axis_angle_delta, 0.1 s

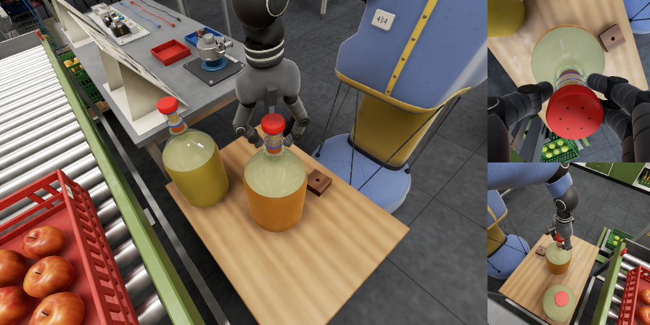R 685 53 343, -3 2 -100, -87 50 3, 39, tips 0 -30 176, 15 31 178, -15 31 178. Camera 913 325 708, -30 -55 -78, -79 60 -12

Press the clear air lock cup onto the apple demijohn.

position: -0.9 -1.6 0.7; rotation: 0.84 -0.53 -0.03 1.7; gripper: 6.8; thumb: 0.0 -1.5 0.0; index: 0.0 1.6 0.0; middle: 0.0 1.4 0.0
